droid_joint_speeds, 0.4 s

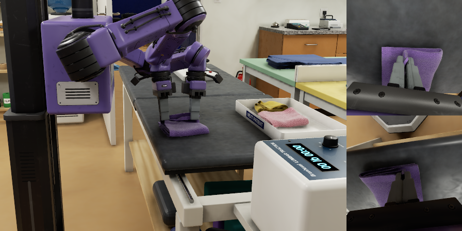R joints 115 -13 69 102 -48 -83 122, 298 107 41, 9 -15 -98, -12 98 -16, 5. L joints 52 44 121 121 -64 -121 -64, 400 107 40, -5 -16 -99, 11 -98 15, 8. Torso joints 598. Base. Camera 180 -1250 439, 10 95 -28, 99 -11 1

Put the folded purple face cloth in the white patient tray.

[-0.03, 0.14, 0.05, 0.13, -0.21, 0.23, 0.01, 0.50, 0.20, -0.03, -0.17, -0.04, 0.20, -0.25, 0.24, 0.50, -0.003, 0.000, 0.000, 0.000]
